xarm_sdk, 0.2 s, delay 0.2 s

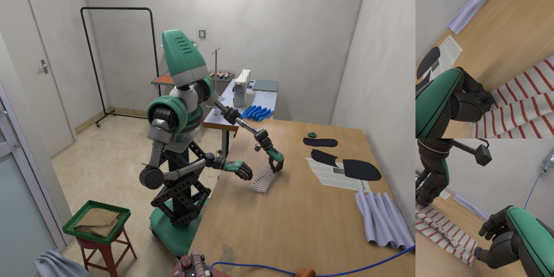R 439 -121 864, 68 1 -74, 74 0 68, 22, tips 15 28 124, 21 65 126, 4 65 126, -12 66 121, -27 67 109. L 564 39 823, 1 -1 -100, -98 18 -1, 0, tips 14 -45 122, 23 -49 125, 4 -48 125, -13 -47 122, -27 -49 109. Base. Camera 616 -1192 1731, -30 81 -51, 94 34 -1
right.set_servo_cartesian([438.6, -121.3, 864.0, 137.5, -0.5, 90.6])
right.set_gripper_position(191)
right.move_thumb(15.1, 28.4, 124.5)
right.move_index(20.9, 64.7, 125.7)
right.move_middle(4.0, 65.2, 125.8)
right.move_ring(-12.3, 65.5, 121.3)
right.move_little(-27.4, 66.9, 109.4)
left.set_servo_cartesian([563.8, 38.9, 822.8, -179.3, -0.3, -100.5])
left.set_gripper_position(0)
left.move_thumb(14.3, -45.3, 122.5)
left.move_index(22.9, -48.8, 125.3)
left.move_middle(4.4, -48.5, 124.8)
left.move_ring(-12.9, -47.0, 121.5)
left.move_little(-27.3, -49.0, 109.5)
base.move(0.0, 0.0, 0.0)

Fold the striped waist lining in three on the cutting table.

right.set_servo_cartesian([438.8, -121.3, 864.1, 137.4, -0.5, 90.6])
right.set_gripper_position(192)
right.move_thumb(14.6, 28.3, 124.6)
right.move_index(20.9, 64.8, 125.7)
right.move_middle(4.0, 65.2, 125.9)
right.move_ring(-12.9, 64.8, 121.3)
right.move_little(-27.6, 66.7, 109.9)
left.set_servo_cartesian([564.1, 39.0, 820.5, -179.3, -0.3, -100.5])
left.move_thumb(18.7, -67.8, 111.3)
left.move_index(19.1, -32.4, 117.6)
left.move_middle(4.7, -41.7, 120.9)
left.move_ring(-12.8, -46.8, 121.5)
left.move_little(-27.1, -48.8, 109.4)
base.move(-0.2, 0.0, 0.0)
